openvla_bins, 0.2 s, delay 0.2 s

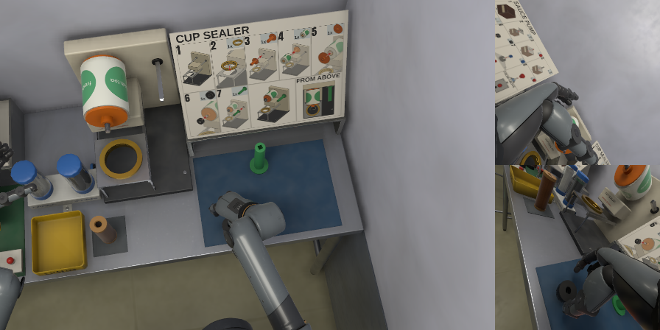R -47 141 1442, 0 37 93, -73 -63 25, 39, tips 17 8 124, 27 84 125, 6 44 75, -13 40 66. L -456 6 1093, 73 -67 9, 66 67 -35, 96, tips 17 13 122, 29 -106 123, 6 -107 125, -18 -107 121. Base. Camera 2228, 1 -36 -93

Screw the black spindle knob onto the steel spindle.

128 130 133 128 128 128 103 128 128 128 128 128 128 128 128 128 128 128 128 128 128 128 128 128 128 255 128 128 128 128 128 128 128 128 128 128 128 128 128 128 128
